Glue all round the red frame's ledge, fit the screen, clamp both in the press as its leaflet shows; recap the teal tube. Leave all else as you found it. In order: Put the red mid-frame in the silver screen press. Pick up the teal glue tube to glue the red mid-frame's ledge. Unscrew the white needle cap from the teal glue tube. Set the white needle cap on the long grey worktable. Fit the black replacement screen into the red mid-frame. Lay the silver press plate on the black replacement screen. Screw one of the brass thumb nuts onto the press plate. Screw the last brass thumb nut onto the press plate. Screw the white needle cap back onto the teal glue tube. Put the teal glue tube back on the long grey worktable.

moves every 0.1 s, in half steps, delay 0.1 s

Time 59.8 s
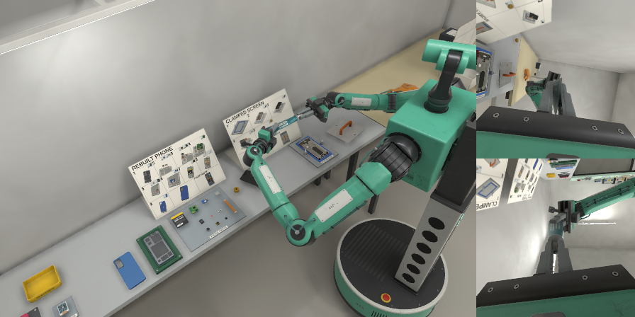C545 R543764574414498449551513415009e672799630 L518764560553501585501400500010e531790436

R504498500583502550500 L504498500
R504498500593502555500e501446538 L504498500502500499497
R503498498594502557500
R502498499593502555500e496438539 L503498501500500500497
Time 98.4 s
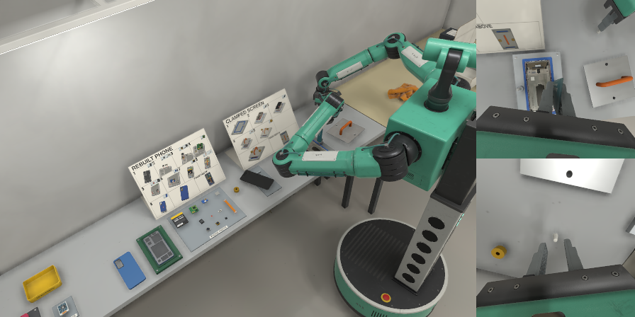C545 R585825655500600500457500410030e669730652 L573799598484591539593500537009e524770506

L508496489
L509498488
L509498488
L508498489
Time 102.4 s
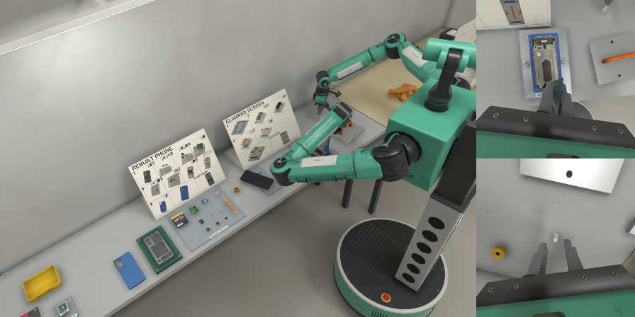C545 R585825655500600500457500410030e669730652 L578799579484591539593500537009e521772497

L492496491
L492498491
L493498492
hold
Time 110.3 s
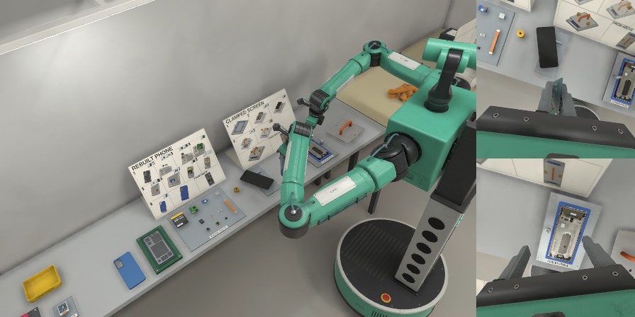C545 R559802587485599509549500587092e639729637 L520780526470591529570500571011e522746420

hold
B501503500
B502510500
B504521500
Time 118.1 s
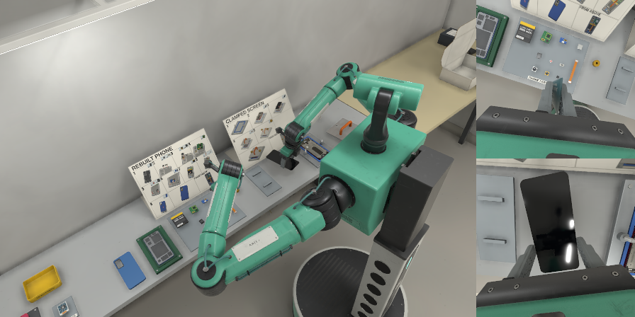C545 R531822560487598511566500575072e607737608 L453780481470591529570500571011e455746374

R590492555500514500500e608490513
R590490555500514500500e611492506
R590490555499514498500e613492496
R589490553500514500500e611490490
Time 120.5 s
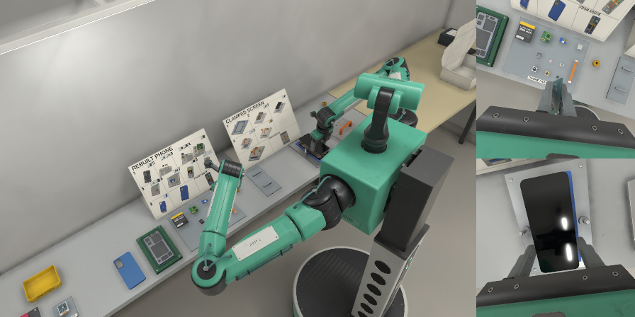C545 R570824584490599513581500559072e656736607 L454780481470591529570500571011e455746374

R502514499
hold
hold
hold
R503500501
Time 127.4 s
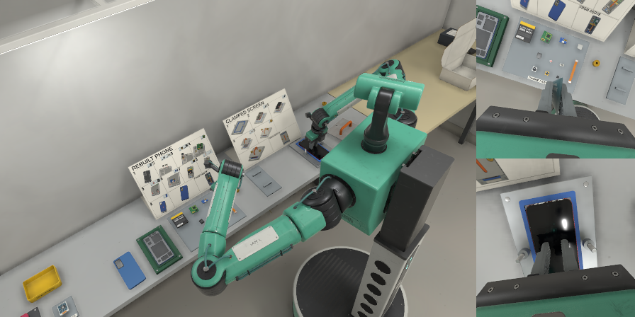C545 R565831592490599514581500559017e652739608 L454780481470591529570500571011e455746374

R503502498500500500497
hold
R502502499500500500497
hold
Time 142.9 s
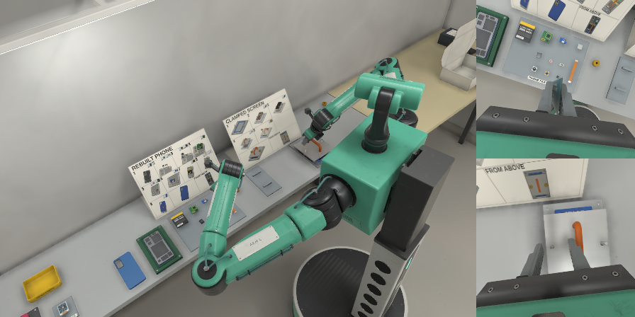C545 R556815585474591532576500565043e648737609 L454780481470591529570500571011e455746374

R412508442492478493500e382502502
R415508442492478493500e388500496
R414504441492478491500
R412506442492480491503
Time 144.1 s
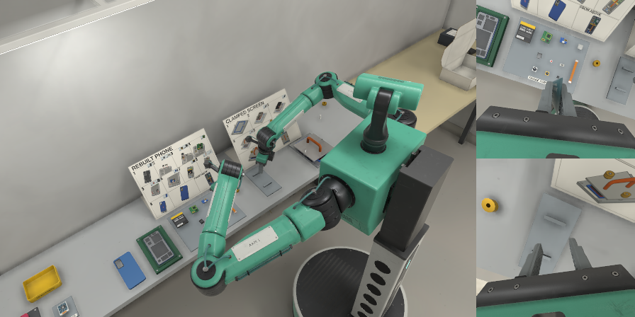C545 R495821548488599506536499593046e578740596 L453780481470591529570500571011e455746374

R416506444496480489500
R417508446496480489500
R417506446497480490500
R424506451498480492500
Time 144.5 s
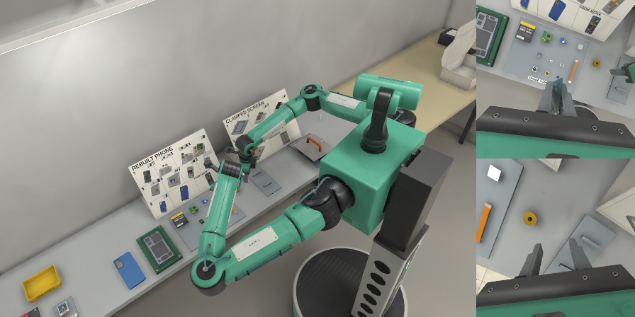C545 R479822537495600502524499597046e560745581 L453780481470591529570500571011e455746374

R444502462497484495500
R464500477498490497500
R485500490
hold
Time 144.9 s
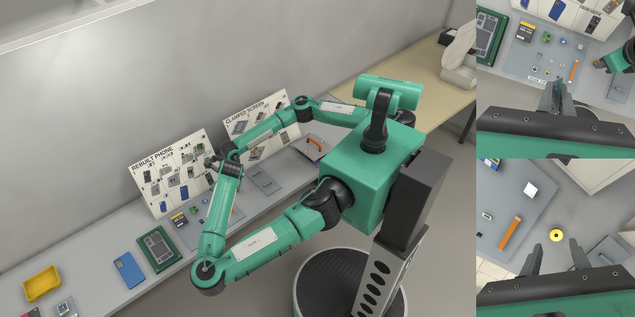C545 R465823529501600500512500599046e548748566 L453780481470591529570500571011e455746374

hold
hold
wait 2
R503496501
R504496503
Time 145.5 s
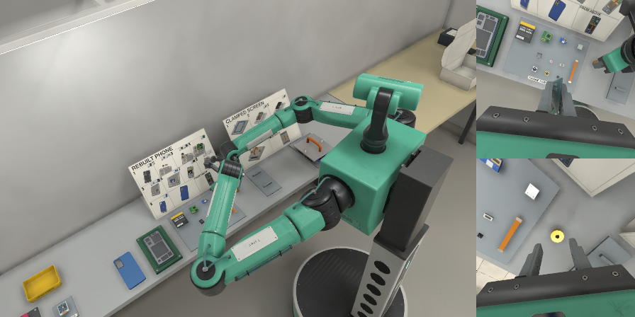C545 R465824529501600500512500599046e548748565 L453780481470591529570500571011e455746374

hold
hold
hold
R501512502
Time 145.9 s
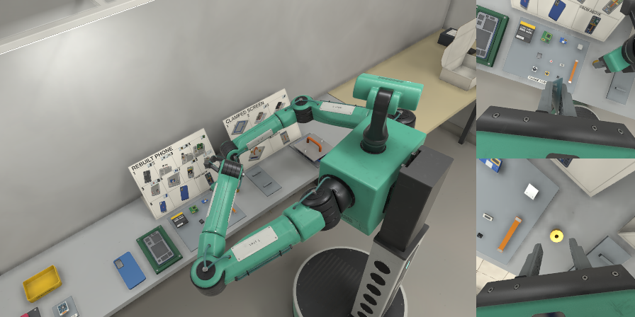C545 R465823529501600500512500599046e548748565 L453780481470591529570500571011e455746374

R502528503
R502540503
R502542503
R503538501
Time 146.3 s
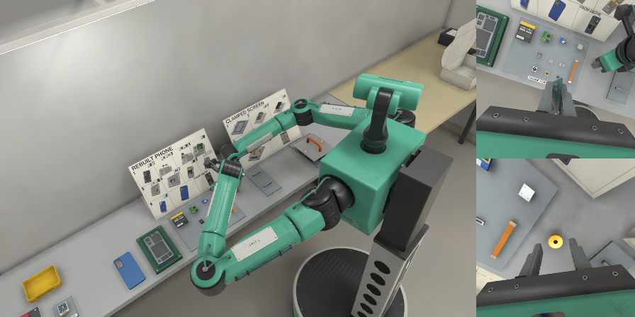C545 R464829530501600500512500599046e548751564 L453780481470591529570500571011e455746374

R503528501501500502500
R503514501
hold
hold
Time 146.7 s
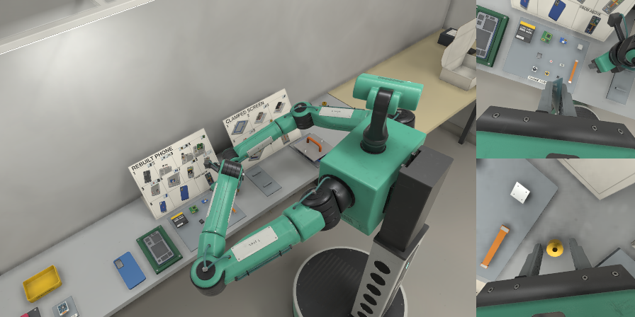C545 R464835530500600500512500599046e548755563 L453780481470591529570500571011e455746374

hold
R503500498
hold
R503500498
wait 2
R504498500500500500460
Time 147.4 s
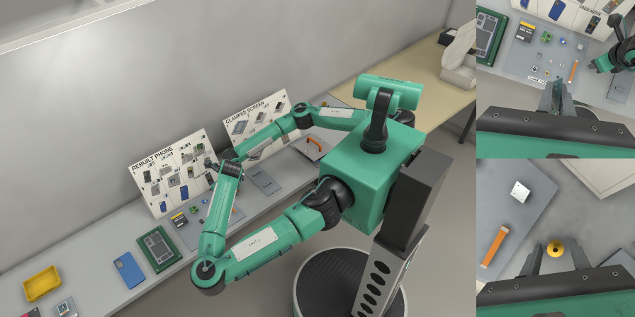C545 R465836530500600500512500599046e548755563 L453780481470591529570500571011e455746374

R504498500500500500460
R503498501500500500460
R503498501500500500475
hold
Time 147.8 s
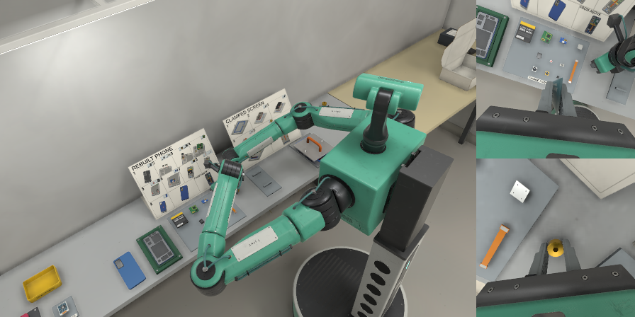C545 R465836530500600500512500599025e548755563 L453780481470591529570500571011e455746374

hold
R503490501
R503474501
R512462505500492500500
R529460516500478500500
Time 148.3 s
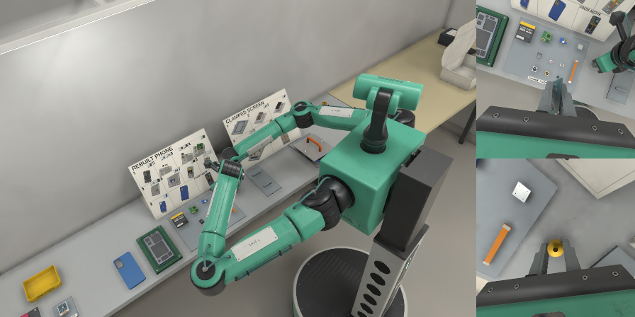C545 R465834530500600500512500599025e548754564 L453780481470591529570500571011e455746374

R552466531498462501500
R576476545498444501500e549472571
R588484551500434500500
R589486553500432500500
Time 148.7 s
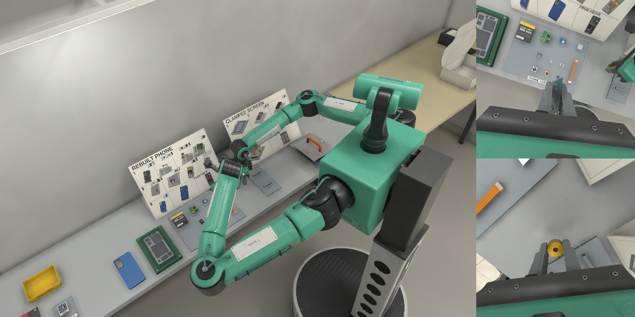C545 R477827537500600500478500598025e555748575 L453780481470591529570500571011e455746374

R588488551499432498500
R588488551499434498500
R588490551499434498500
R588488551500432500500
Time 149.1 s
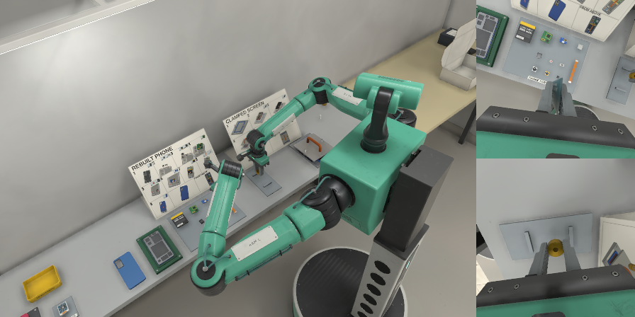C545 R493825546500600500439500579025e571743590 L453780481470591529570500571011e455745374

R588488551500432500500
R588488551500432500500
R588488551499434498500
R588486551499434498500
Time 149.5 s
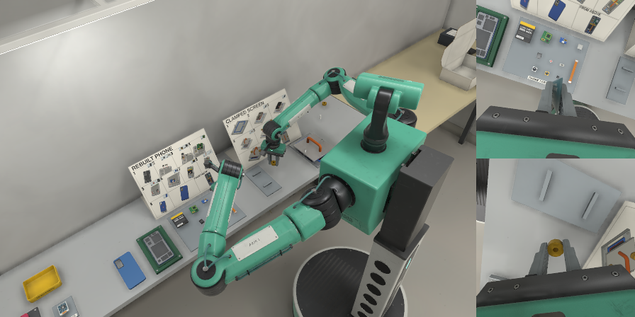C545 R514822559499600500406499534025e589739601 L453780481470591529570500571011e455745374

R588488551500432500500e588476531
R588488551502432499500
R587488552502434499500
R587488549499434498500
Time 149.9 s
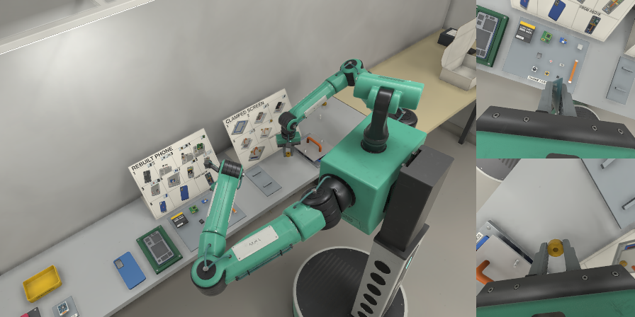C545 R533820570500600500401500484025e609734608 L453780481470591529570500571011e455745374

R584488547499436498500
R578490545500440500500
R562490536500450500500
R543492524500466500500e545492498
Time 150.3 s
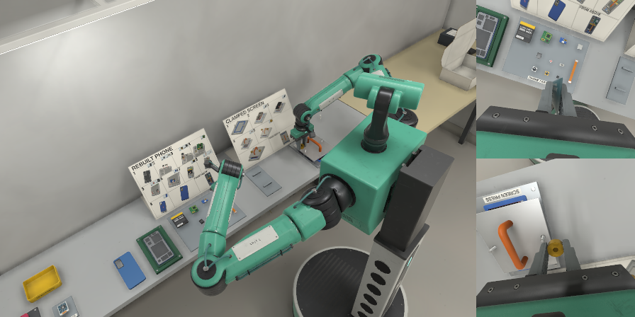C545 R550818580499600500418499442025e630732611 L454780481470591529570500571011e455745374

R525496511501482497500e520492498 Le498500505
Re503494501
R502498499500500500500
R502500499
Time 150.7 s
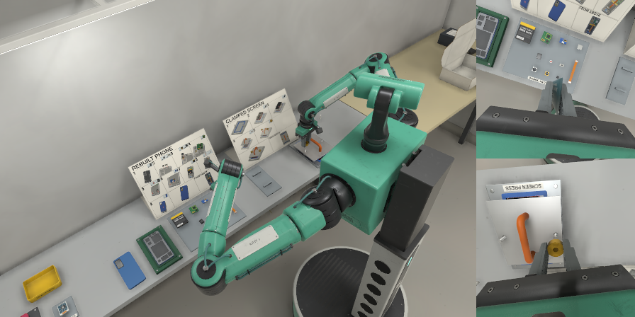C545 R554817582500600500426500433025e636730610 L453780481470591529570500571011e455745374

hold
R500504500e500512500 Le497514506
R502516499
R502524499
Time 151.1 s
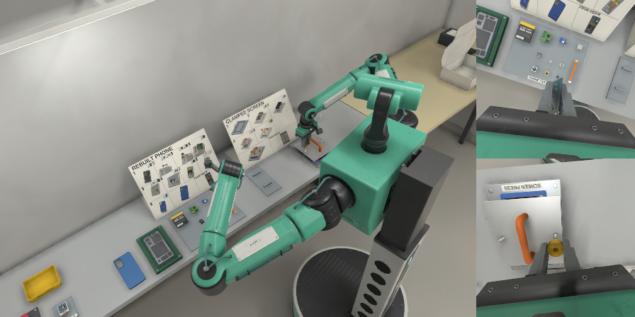C545 R554819582500600500426500433025e636731610 L454781481470591529570500571011e455746374

R502524499
R502520499
hold
hold
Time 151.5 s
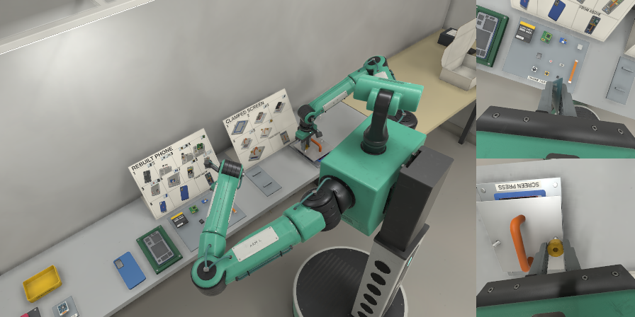C545 R554823582500600500426500433025e636734611 L454780481470591529570500571011e455746374

hold
hold
hold
R501500497
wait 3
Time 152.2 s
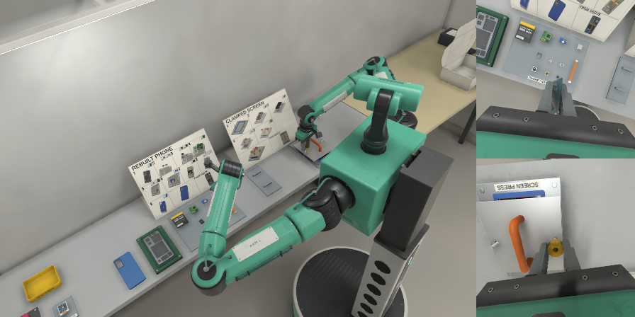C545 R554824582500600500426500433025e635734611 L454780481470591529570500571011e455746374

hold
R503502498
R503508498
R502510499
R503514501500498500500
R500498500500500500500
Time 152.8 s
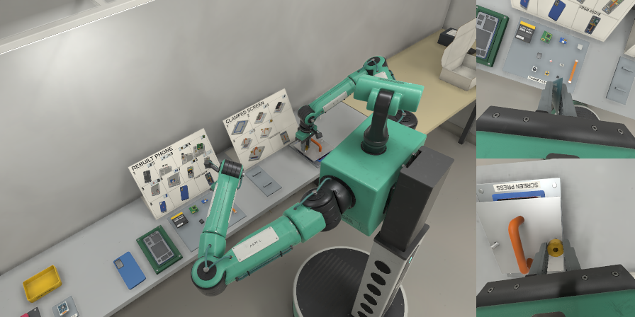C545 R554824582500600500426500433025e635735611 L454780481470591529570500571011e455746374

R503498501
hold
hold
hold
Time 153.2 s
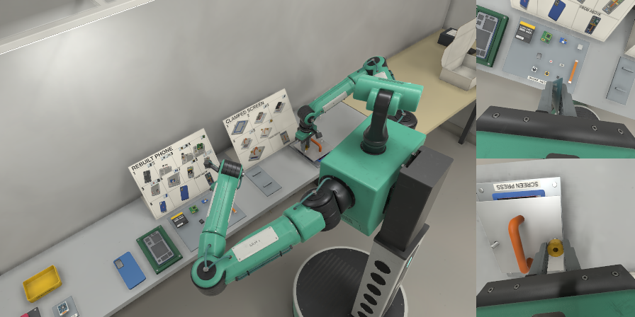C545 R554824582500600500426500433025e635735611 L453781481470591529570500571011e455747374

hold
hold
R502500499
R502504499500498500500
R502506499
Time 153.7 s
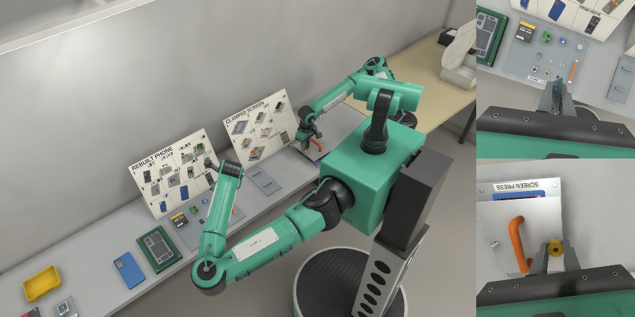C545 R554824582500600500426500433025e635735611 L454780481470591529570500571011e455746374

hold
R502502499
R502502499
R502504499
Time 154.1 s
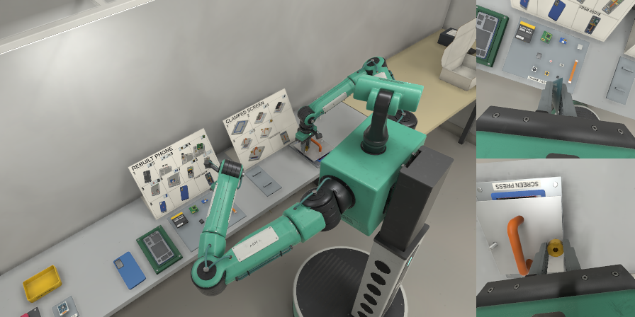C545 R554825582500600500426500433025e635735611 L454780481470591529570500571011e455746374

R502506499
R502506499
R502504499
R502504499
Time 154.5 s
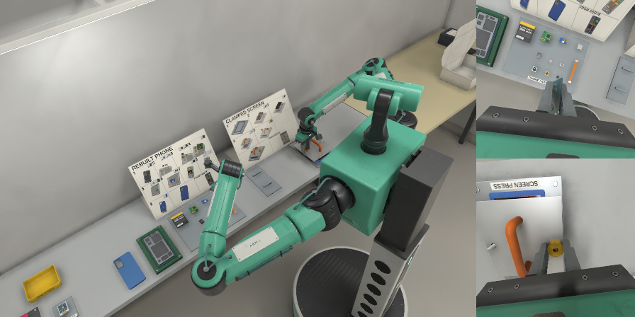C545 R554827582500600500426500433025e635736611 L454780481470591529570500571011e455746374

R501504497
R501504497
hold
hold
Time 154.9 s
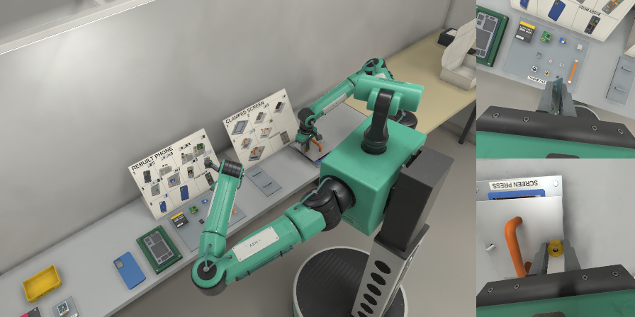C545 R554827582500600500426500433025e634737611 L454780481470591529570500571011e455746374

hold
R503504498
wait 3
R502504499
hold
R504504500
hold
R503504498
R504504495
hold
R503504496
R501504497
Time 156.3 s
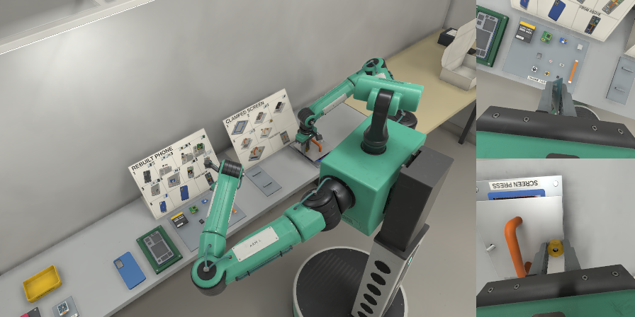C545 R554827582500600500426500433025e635737611 L454780481470591529570500571011e455747374

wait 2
R499504498
R500504500
hold
R501504502
R502504503
R504504503
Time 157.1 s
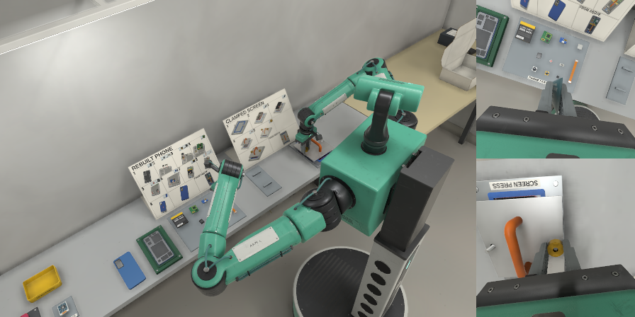C545 R554827582500600500426500433025e635737611 L454780481470591529570500571011e455747374

hold
R505504502
hold
R507504501
R509504500
R508504498
R507506496
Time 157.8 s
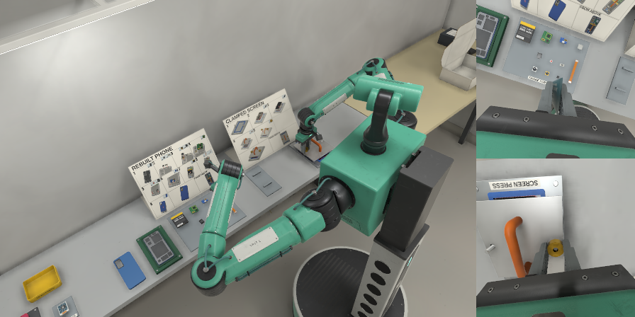C545 R554827582500600500426500433025e635737611 L453780481470591529570500571011e455747374

R509506495
R508504493
R505504493
R505506493
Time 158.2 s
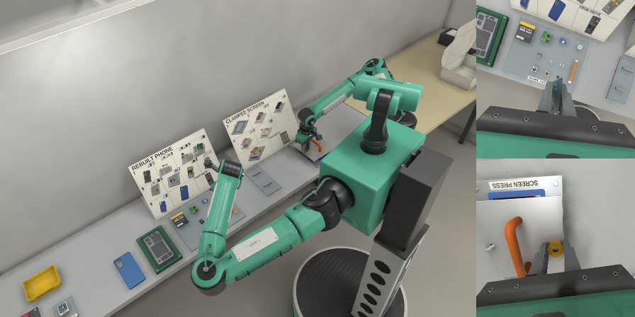C545 R554827582500600500426500433025e635737611 L453780481470591529570500571011e455746374

R504506491
R504504491
R501504490
R499504494
R500504496
R500504500
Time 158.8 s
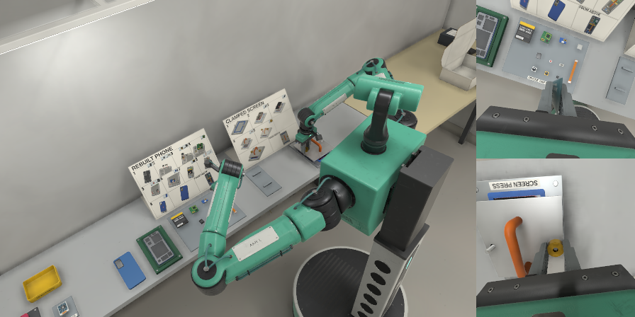C545 R554827582500600500426500433025e634737611 L454780481470591529570500571011e455746374

R501504502
R502504503
hold
R503504505
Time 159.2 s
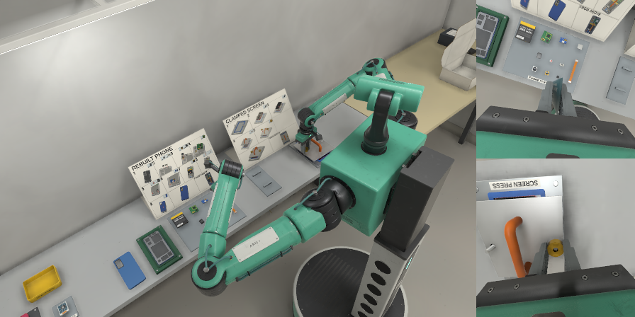C545 R554827582500600500426500433025e635737611 L454780481470591529570500571011e455747374

R504504503
R502504503
R501504506
R502504508
hold
R501506511
R503500501
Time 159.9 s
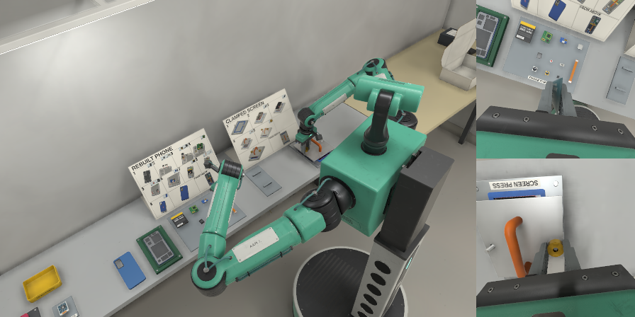C545 R554827582500600500426500432025e635737611 L453780480470591529570500571011e455747374

hold
hold
hold
hold
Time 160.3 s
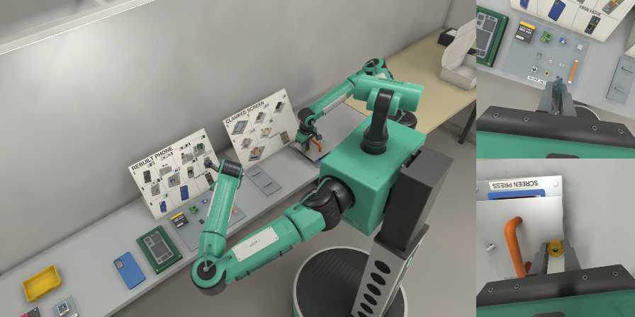C545 R554827582500600500426500433025e635737611 L453780481470591529570500571011e455747375

R503500501500506500500
R501500502500544500500
R501500502500584500500
R503500501500602500500e500506500
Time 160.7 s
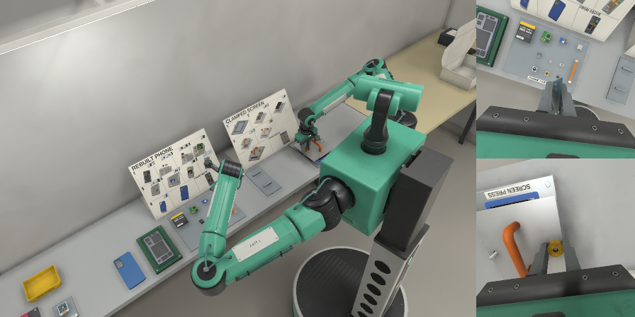C545 R554827582500600500413500450025e635738611 L454780481470591529570500571011e455747374

R503500501500606500500
R503500501500608500500
R503500501502608499500
R503500501502606499500
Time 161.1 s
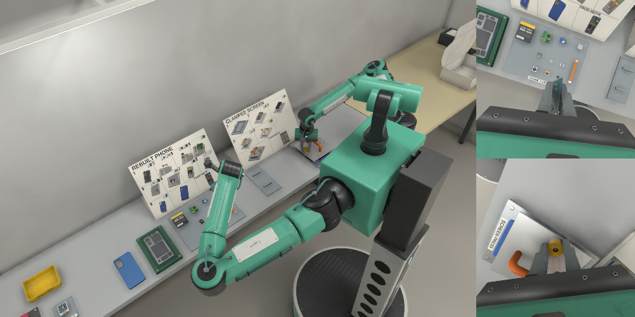C545 R554828582500600500403500526025e636740611 L453780481470591529570500571011e455747374

R503500501502606499500e497508499
R503500501502608499500
R503500501502608499500
R503500501502606499500e500508500
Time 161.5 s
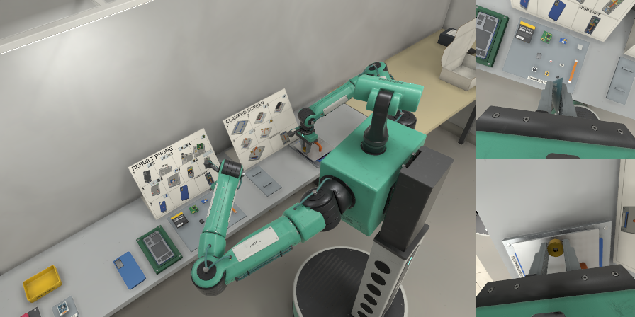C545 R554828582500600500451500587025e637742610 L454780481470591529570500571011e455746374

R503500501502606499500
R503500501502606499500
R503500501502606499500
R503500501501606497500e496506500
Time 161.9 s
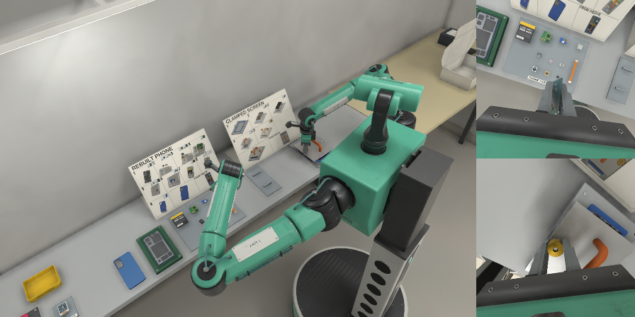C545 R554828582499600500527500596025e638744610 L454780481470591529570500571011e455747374

R503500501501606497500
R503500501501606497500
R503500501501606497500
R503500501501606497500e497510499
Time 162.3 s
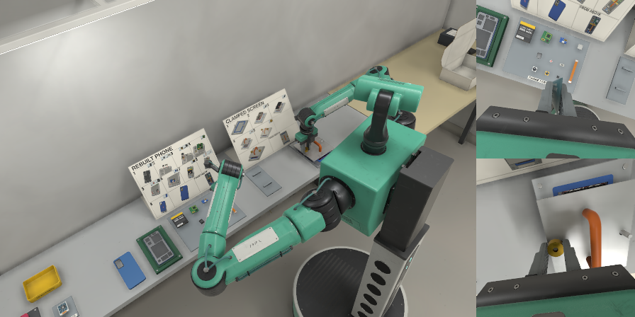C545 R554828582499600500587501548025e639747610 L454780481470591529570500571011e455747374

R503500501499608498500
R503500501499608498500
R503500501499606498500e497508499
R503500501499606498500
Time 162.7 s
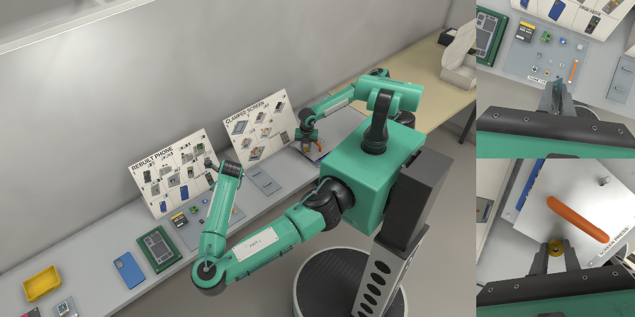C545 R554828582499600500598501481025e640749609 L454780481470591529570500571011e455746374

R503500501499600498500
R503500501499562498500
R503500501499522498500
hold
